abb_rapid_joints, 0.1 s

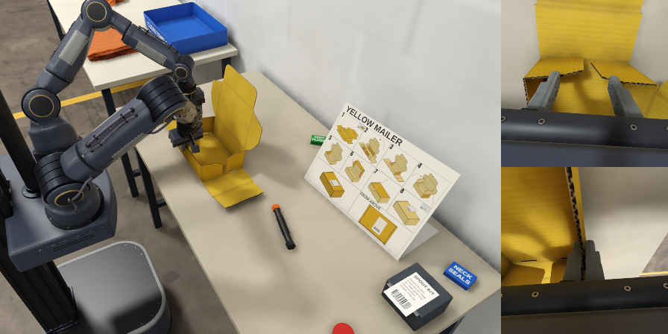R joints -1 55 22 99 -26 30 -54, 459 33 56, -1 42 -91, -100 -2 0, 3. L joints 1 48 16 87 -39 56 -54, 532 133 91, 2 0 -100, 100 1 2, 61. Torso joints 505. Base. Camera 133 -1071 972, 36 65 -67, 88 -48 0
T_ROB_R: MoveAbsJ [-1.4,54.6,22.1,98.8,-26.1,30.4,-53.6], vmax, fine, tool0;
T_ROB_R: g_MoveTo 2.7;
T_ROB_L: MoveAbsJ [0.7,48.3,15.5,86.7,-39.4,55.6,-54.3], vmax, fine, tool0;
T_ROB_L: g_MoveTo 60.6;
Set_torso [504.7];
Set_base [0.0,0.0,0.0];

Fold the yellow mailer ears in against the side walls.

T_ROB_R: MoveAbsJ [-1.4,55.4,21.6,98.5,-26.4,29.8,-53.5], vmax, fine, tool0;
T_ROB_R: g_MoveTo 0.0;
T_ROB_L: MoveAbsJ [1.0,49.4,15.6,85.5,-38.8,56.9,-54.9], vmax, fine, tool0;
T_ROB_L: g_MoveTo 59.5;
Set_torso [503.7];
